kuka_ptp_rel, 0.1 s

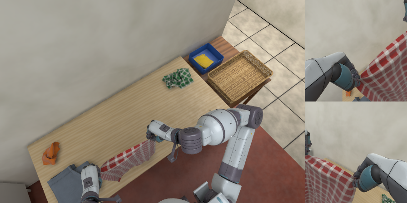R joints 152 55 -65 126 94 -87 73, 523 -101 580, 17 28 -94, 97 14 22, 0, tips 21 51 153, 31 64 156, 6 59 153. L joints 144 59 -54 128 89 -102 59, 526 203 561, 23 -2 -97, -96 13 -23, 0, tips 21 -48 154, 29 -66 155, 9 -59 154. Torso joints 377. Base. Camera 292 4 1500, 38 -21 -90, -56 -83 -4

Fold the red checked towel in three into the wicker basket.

R: PTP_REL {A1 -1.19, A2 0.22, A3 -0.67, A4 0.49, A5 -1.33, A6 0.97, A7 -0.06}
L: PTP_REL {A1 -0.29, A2 0.70, A3 -1.38, A4 0.58, A5 -0.75, A6 1.41, A7 -0.08}
